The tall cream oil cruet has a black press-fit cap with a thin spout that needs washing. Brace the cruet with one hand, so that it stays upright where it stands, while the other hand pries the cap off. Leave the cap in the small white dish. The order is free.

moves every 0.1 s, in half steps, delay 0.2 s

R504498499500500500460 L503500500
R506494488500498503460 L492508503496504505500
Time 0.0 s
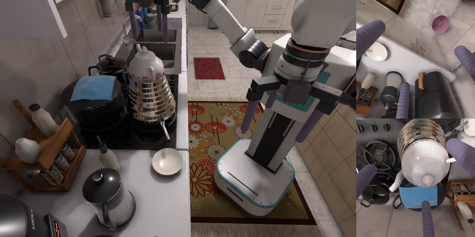C544 R481570424500600500568500426116e533548497 L555585324500600500568500426116e651527347

R507486469498494504460 L475520507492512509500
R507486469498494504460 L476518508492512509500e494506489
R505492486498496504474 L490510503496506505500e501512472
Le502518460
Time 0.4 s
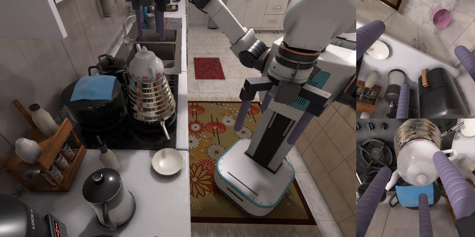C544 R482569420498600499570500428068e533548495 L551587326496600496563499423116e651527347

R504498502500500500500 Le501520459
Le499520460
Le498522461
Le495524464
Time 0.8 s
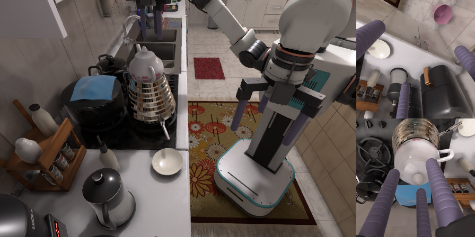C544 R482568420498600499570501429048e533547494 L550588326494600495562500422116e652530340

R504498499 Le496526465
R506494478498498501500 L485512507496506505476e488526471
R506486439495492506500 L451536518488516514500e474522482
R501488413496488511500 L426554525484522518500e464520490
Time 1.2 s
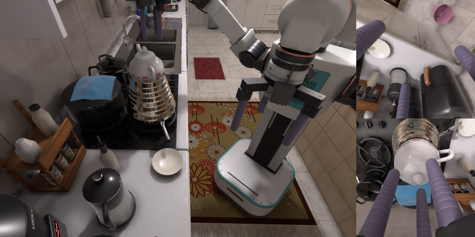C544 R482568419498600499570501429048e533547494 L549588326494600495562500421116e652534332

R495500405496488511500 L418558528483526521500e461520495
R489516407495488509500 L418556531482526522500e460522498
R484528411495486509500 L419554533482526522500
R479536418493486511500 L416552535483526524500
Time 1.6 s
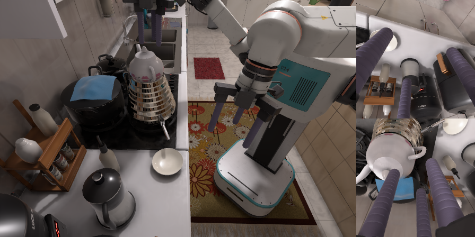C544 R481567403492600496575503434048e531546483 L535599331481597487550498413092e645539329

R473546422493488511500 L416550532483526524500
R469552428493488511500 L416550532482526522500e451532502
R466556433493486511500 L415550531482526522500
R461558437493486511500 L412550528483526524500
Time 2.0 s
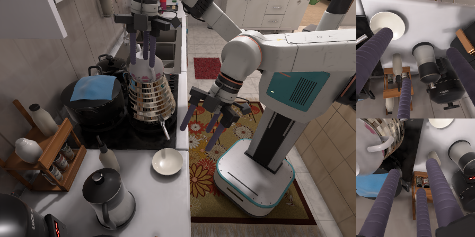C544 R474577382485598491582507443048e526550471 L514612339461590479530491405092e636543331

R459558441493488511500 L412548528483528524500
R456560443493488511500 L414548526483528524500e445544507
R453560446493486511500 L413546522483526524500e443550509
R448558446494486512500 L409548517482526522500e441556513
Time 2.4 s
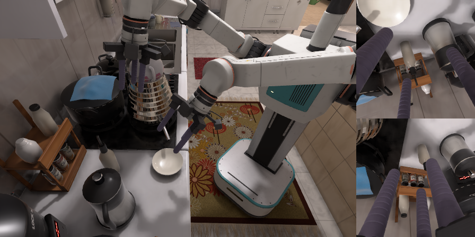C544 R465590368480597485587511451048e521558463 L494623345443579478513482402092e625550333

R444558450494488512500 L410548514482526522500e441560515
R444552455493488511500 L413544509483526524500e447564513
R447544461493486511500 L420538504483526524500e455566510
R456534466494488512500 L436530502483524521500
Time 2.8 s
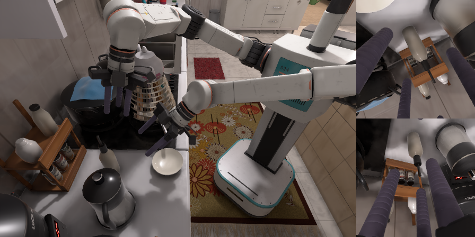C544 R452603357475594479590515459048e517566454 L473634349428567481497470405092e612562336

R466522476495490509500 L454520500486520518500
R479512486495494506500 L473510498490514513500
L492502499
hold
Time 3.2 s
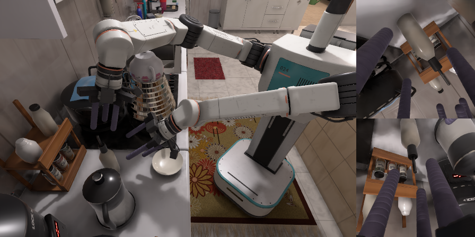C544 R443610350471592473592519467048e515573448 L460641350417555487487459410092e605573338

hold
hold
hold
hold
R507496499 L507498499
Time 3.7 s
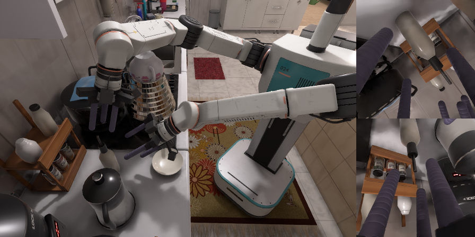C544 R442611350470591472592520467048e515574448 L459641350416553488486457411092e604574338

hold
hold
hold
hold
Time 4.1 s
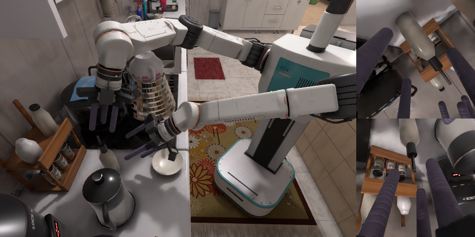C544 R443611349470591472592520467048e515573448 L459641349416553488486458411092e604574338

hold
Re509488488
Re513478487
Re513480487
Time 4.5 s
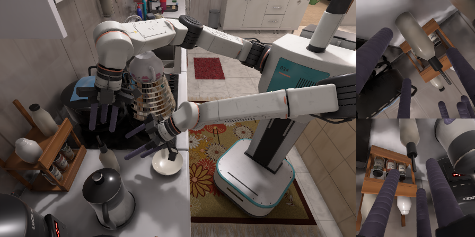C544 R442611349470591472592520467048e515574448 L459641349416553488486458411092e604574338

Re512482486
Re512484486
Re513484485
Re512484483
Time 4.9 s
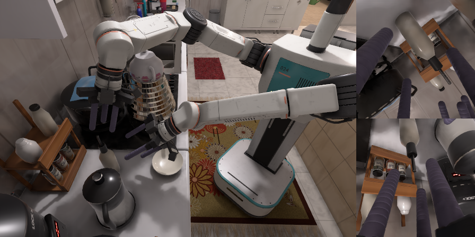C544 R442611349470591472592520467048e518568447 L459641349416553488486457411092e604574338

Re512486483
Re514486482
Re515486481
Re514488479
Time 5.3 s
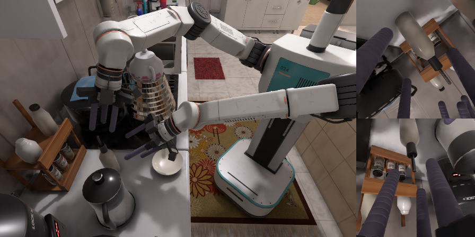C544 R442611349470591472592520467048e521563446 L459641349416553488486458411092e604574338

Re514490479
Re516490478
Re514490476
Re514492476
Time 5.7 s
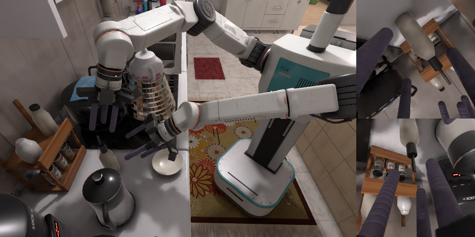C544 R442611349470591472592520467048e524558444 L459641349416553488486458411092e604574338

Re514494476
Re514496476
hold
hold
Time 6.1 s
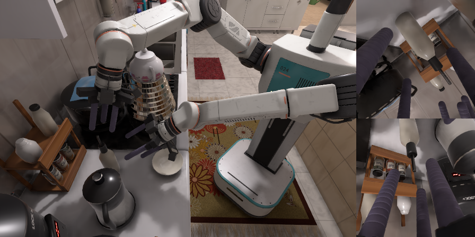C544 R442611349470591472592520467048e528555441 L459641349416553488486457411092e604574338

hold
R496514498 L480512498
R488528494 L456528496
R483540491 L445536495
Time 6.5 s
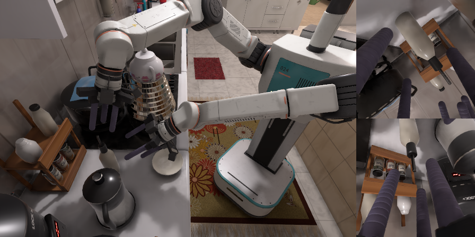C544 R442611349470591472592520467048e529554440 L458641349416553488486457411092e604574338

R483544491 L444532493
R486546488 L452528494500500503500
R486548485 L461524495
R489546486 L471516495
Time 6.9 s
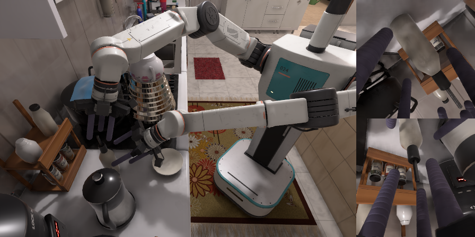C544 R438620347470591473592520467048e527559437 L446649348417554488486458410092e596589345

R490542487 L485512497501500502460
R494530492 L496506498500500503460
R498518494501500502465 L503504500498498501460
R502508496
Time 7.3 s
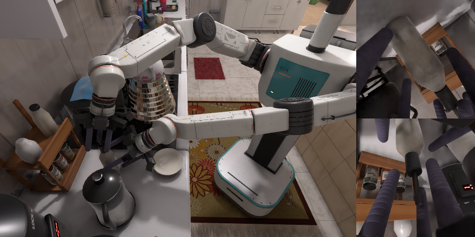C544 R434631344470591473592520467048e524567432 L439653347416553488486458410092e591603352

R503504500 L508498501500500500472
R503502500
hold
hold
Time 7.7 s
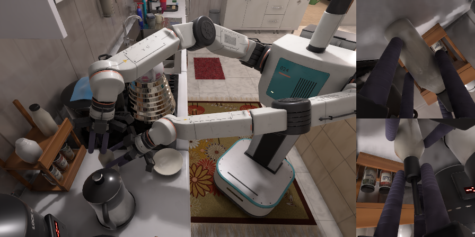C544 R434632343470592473592520467027e523569431 L439653347416553488486458410058e590604354

hold
hold
hold
R504496502494500495500
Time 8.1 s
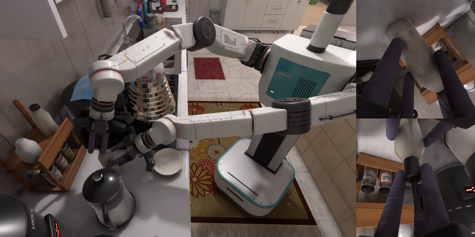C544 R434632343470591473592520467027e523570430 L439653347416553487487458410056e590604354

R502490503488500491500
R506480501494498495500
R508470501500498500500
R508464501505500504500
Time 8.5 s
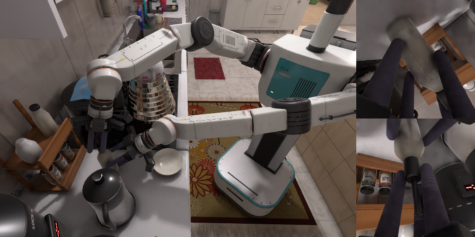C544 R433632344473591469593516466027e522570432 L439653347416553487487457411054e590604354

R507470499508500507500
R506484501
R504494502
hold
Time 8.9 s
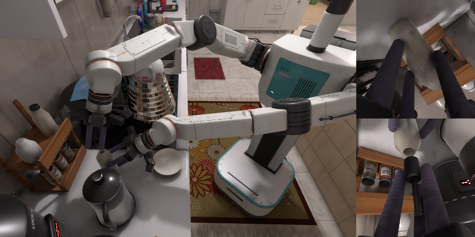C544 R434626343470591472592520467027e524569430 L439653347416553488486458410051e590604354

hold
hold
hold
hold
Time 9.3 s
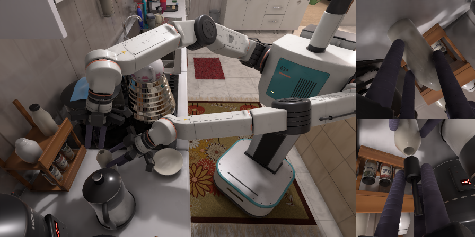C544 R434625343470591472592520467027e524568430 L439653347416553487487458410051e590604354

R505498504
hold
hold
hold
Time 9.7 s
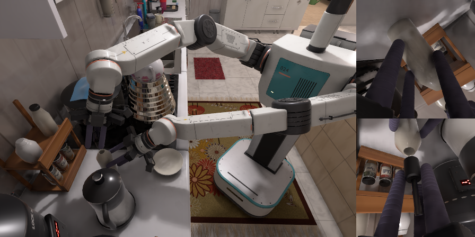C544 R434625344470591472592520467027e524568430 L439653347416553487487458410051e590604354

L507500502500500500540
L507500502500500500540
L507500502500500500540
L508496501500500500534
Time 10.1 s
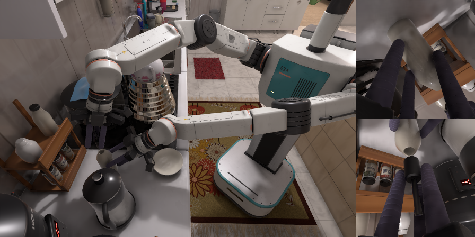C544 R434625344470591472592520467027e524568430 L439653347416553487487457410051e590604354

hold
L507496499
L508496501
R507498499501498502500 L521488504
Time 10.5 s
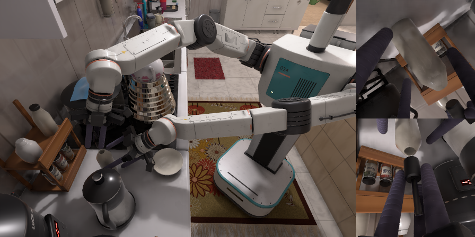C544 R434625344470591472592520467027e524568430 L439653347416553487487457410092e590604354

R509496498501496502500 L534480504
R510494497500494500500 L541476504e522448463
R513494497500492500500 L551476506e526442462
R515494496500490500500 L558474506
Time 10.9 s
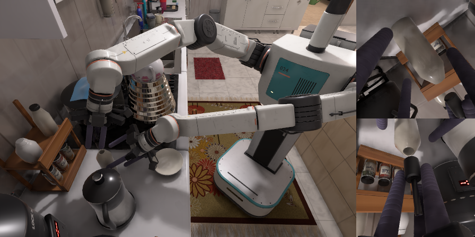C544 R434625343470591472593521469027e524568430 L443651347416553487487457411092e592597350

R518492494500490500500 L561474506
R524490494500490500500 L568474506
R535488493500488500500 L578472505e546440462
R545486493500486500500 L586470504502500499524
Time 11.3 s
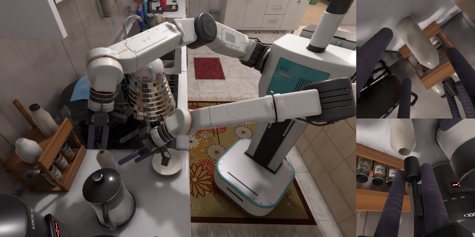C544 R437624342473591470595520476027e524567431 L455645348416553487487457411092e599580342

R560486496500486500500e510466523 L596468504
R574490504500484500500e514456535 L602468501
R581496513499484498500 L601470503
R584504521499484498500 L598472502
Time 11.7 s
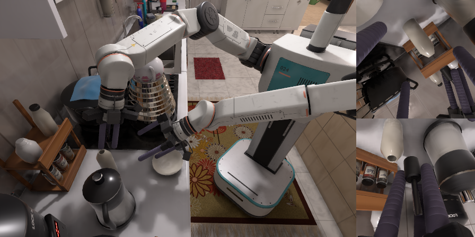C544 R447622340476591467597521487027e526560436 L474639349416553487487458410116e612566332

R584516523500484500500 L598474502
R585528525502484499500 L602474501
R584540523502484499500 L606474499
R579550520502484499500 L604474497
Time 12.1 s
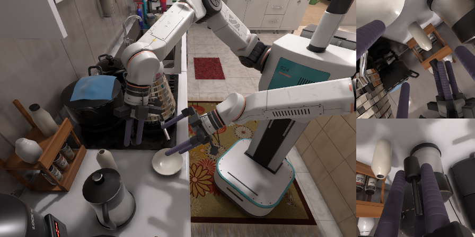C544 R466624344480591464598521499027e529549449 L496633349416553488487458410116e629557322

R571560513500484497500 L604476497
R562570508499482498500e491510505 L604478497499500498500
R550572502500482500500e488514494 L592482497
R543566497500484500500 L574484498
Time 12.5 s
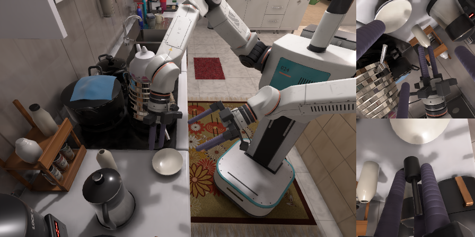C544 R482636348485591462597520511027e530547458 L520627349416553488487458410116e648550315

R531556494500486500500 L546490500
R519544495500488500500
R510524497
L500500500
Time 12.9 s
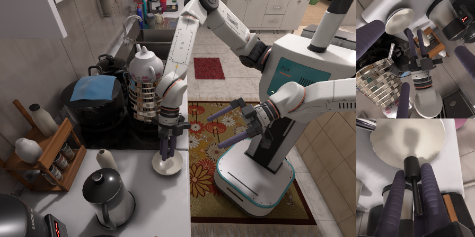C544 R490649347489591461595521521027e527550457 L533624348416553488487458410116e663547313

R503498500500498500500
hold
hold
hold
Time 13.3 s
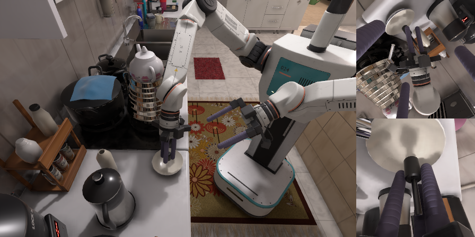C544 R491653347491591460595520525027e526551456 L533624348416553487486458410116e663547313

hold
R501498502 L501498502
R500498503 L500498503
hold
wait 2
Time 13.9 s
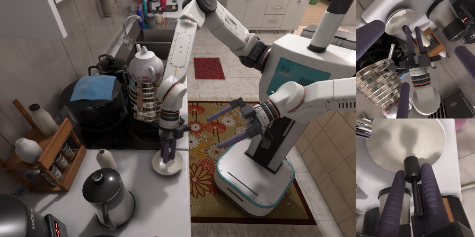C544 R491653347491591460595520525027e526552456 L532624348416553488486458410116e663547313

R500518500
R498538501
R498540501
R501532502
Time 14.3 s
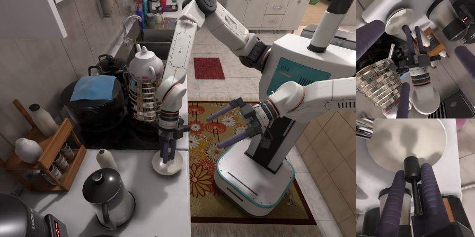C544 R490653347491591460595520525027e525552456 L532624348416553487486458410116e663547313

R503522500
R503512500500500500520
R501506502
hold
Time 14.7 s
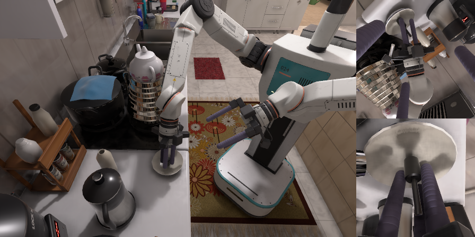C544 R490662347491591460595520525027e524555454 L532624348416553487486458410116e663547313

hold
hold
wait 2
R505482509509500498500
R506462518520500497500
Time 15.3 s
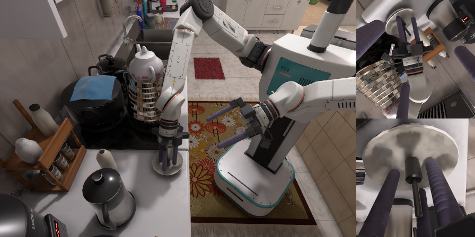C544 R490663347491591461595520525047e523556453 L532624348416553487486458410116e663547313

R508440519526500495500
R508426519531500494540
R507418515532500493540
R506418508532500493540
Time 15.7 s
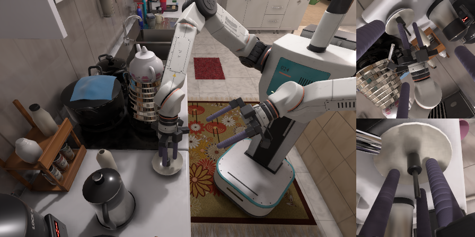C544 R490656350493596472595515527047e526552451 L532624348416553487486458410116e663547313

R507430502528500494540
R504448499522500496527
R503472500513500497500
R504490502
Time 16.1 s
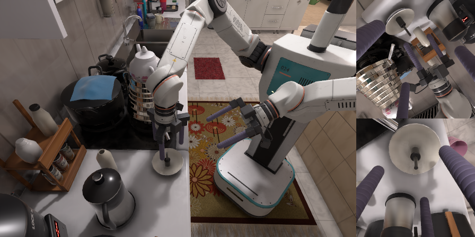C544 R491639352498600494596503529105e533548442 L532624348416553487486458410116e663547313

hold
hold
hold
hold
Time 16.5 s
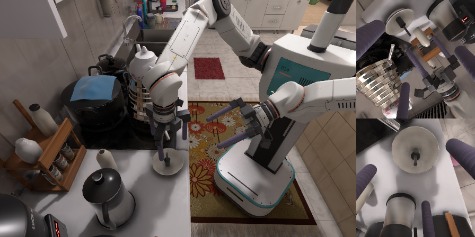C544 R491635352500600500596500529116e535548438 L532624348416553487486458410116e663547313

hold
hold
hold
hold
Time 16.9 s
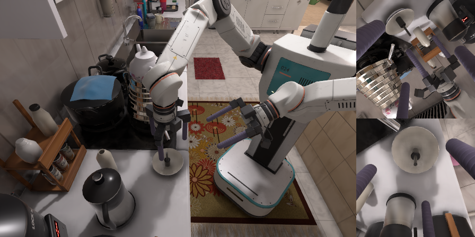C544 R491635352500600500596500529116e535548438 L532624348416553487486458410116e663547313

hold
hold
hold
hold
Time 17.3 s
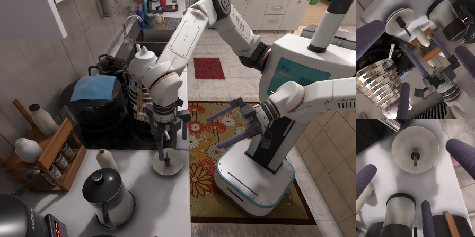C544 R491635352500600500596500529116e535548438 L532624348416553487486458410116e663547313

done
